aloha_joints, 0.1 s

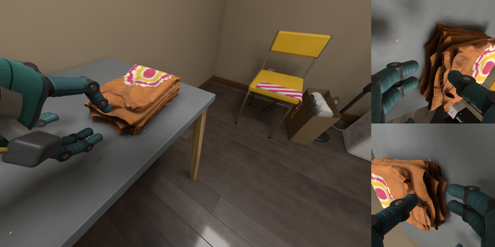R joints 100 -6 -92 91 55 -98 -31, 347 158 894, 63 -13 -77, -66 44 -61, 36, tips 0 -28 145, 12 26 146, -12 26 146. L joints 65 97 -88 131 -127 22 51, 400 280 894, 50 -38 -78, 77 -22 60, 36, tips 0 27 146, 12 -26 147, -12 -26 146. Torso joints 487. Base. Head 0 45. Camera 189 0 1046, 71 0 -71, 0 -100 0
[1.131, 1.692, -1.531, 2.278, -2.225, 0.383, 0.891, 0.29, 0.000, 0.027, 0.146, 0.012, -0.026, 0.147, -0.012, -0.026, 0.146, 1.746, -0.102, -1.599, 1.585, 0.967, -1.712, -0.534, 0.29, 0.000, -0.028, 0.145, 0.012, 0.026, 0.146, -0.012, 0.026, 0.146, 0.487, 0.000, 0.000, 0.000, -0.001, 0.786]

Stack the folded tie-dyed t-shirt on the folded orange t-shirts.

[1.131, 1.690, -1.531, 2.277, -2.226, 0.383, 0.891, 0.29, 0.000, 0.028, 0.145, 0.012, -0.027, 0.147, -0.012, -0.027, 0.146, 1.746, -0.089, -1.588, 1.576, 0.978, -1.700, -0.560, 0.35, 0.000, -0.032, 0.145, 0.012, 0.030, 0.146, -0.012, 0.030, 0.146, 0.487, 0.000, 0.000, 0.000, -0.001, 0.786]
